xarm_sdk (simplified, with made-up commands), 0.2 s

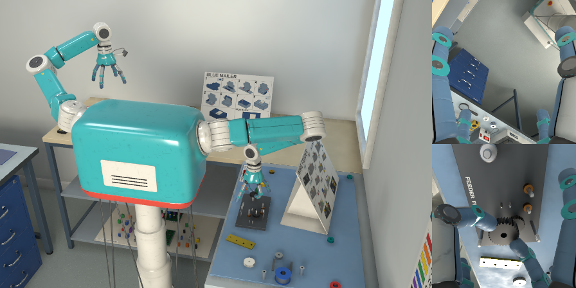R 233 -376 99, -5 -3 -100, -76 -65 6, 24, tips 0 -19 111, 75 0 122, 0 18 110, -81 0 120. L 414 308 487, 0 0 -100, 0 -100 0, 126, tips 0 73 123, 73 0 123, 0 -73 123, -73 0 123. Base. Camera -1227 -542 1175, 85 19 -49, 22 -98 0
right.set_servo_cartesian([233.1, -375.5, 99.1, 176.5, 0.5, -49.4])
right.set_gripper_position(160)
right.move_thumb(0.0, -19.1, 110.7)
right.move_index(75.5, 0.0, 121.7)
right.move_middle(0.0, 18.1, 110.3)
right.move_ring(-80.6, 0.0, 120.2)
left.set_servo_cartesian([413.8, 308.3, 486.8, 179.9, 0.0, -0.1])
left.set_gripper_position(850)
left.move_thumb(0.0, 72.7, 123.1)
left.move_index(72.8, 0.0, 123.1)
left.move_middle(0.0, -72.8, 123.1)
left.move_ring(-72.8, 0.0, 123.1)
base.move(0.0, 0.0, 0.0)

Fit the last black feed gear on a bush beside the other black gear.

right.set_servo_cartesian([233.8, -375.6, 98.9, 176.4, 0.5, -49.4])
right.set_gripper_position(60)
right.move_thumb(0.0, -12.7, 106.9)
right.move_index(75.2, 0.0, 121.8)
right.move_middle(0.0, 8.1, 105.0)
right.move_ring(-85.0, 0.0, 117.6)
left.set_servo_cartesian([414.9, 308.2, 486.5, 179.9, 0.1, -0.1])
base.move(-34.0, 0.0, 0.1)
